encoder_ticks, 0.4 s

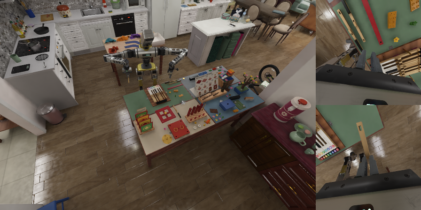R joints 107 69 -92 123 102 -98 55, 350 -270 282, 0 0 -100, 0 -100 0, 8. L joints 99 79 -106 132 86 -83 119, 315 295 172, 1 0 -100, 91 -41 0, 16. Torso joints 456. Base. Camera 1677 -149 1407, -59 12 -80, 17 99 3
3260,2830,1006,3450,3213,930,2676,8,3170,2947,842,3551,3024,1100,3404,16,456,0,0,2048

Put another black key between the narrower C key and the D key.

3261,2829,1006,3450,3214,929,2677,0,3170,2945,842,3548,3025,1100,3401,16,456,0,0,2063
